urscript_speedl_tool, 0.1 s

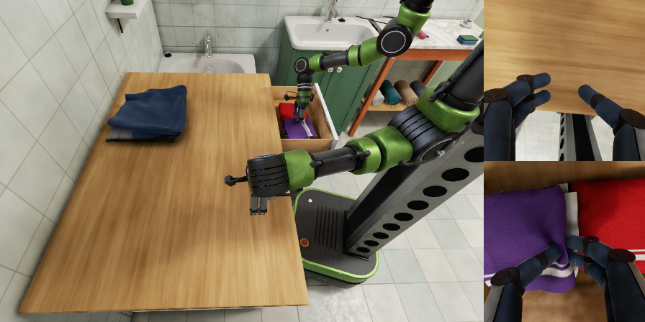R 293 790 895, 0 100 -5, -3 5 100, 7, tips 0 -13 145, 12 11 146, -12 11 146. L 59 611 344, 0 100 0, -6 0 100, 32, tips 0 25 145, 12 -24 147, -12 -24 146. Base. Camera 1564, 3 78 62, 100 -3 0

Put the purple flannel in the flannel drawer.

speedl(in_tool([0.000, 0.000, -0.028, 0.00, 0.00, 0.00]), a=5) # right
rq_move(205) # right
set_thumb([0.000, -0.018, 0.003]) # right
set_index([0.000, 0.000, 0.000]) # right
set_middle([0.000, 0.012, 0.005]) # right
speedl(in_tool([0.000, 0.000, 0.000, 0.00, 0.00, 0.00]), a=5) # left
rq_move(190) # left
set_thumb([0.000, 0.000, 0.000]) # left
set_index([0.000, 0.000, 0.000]) # left
set_middle([0.000, 0.000, 0.000]) # left
set_base([0.000, 0.000, 0.00])
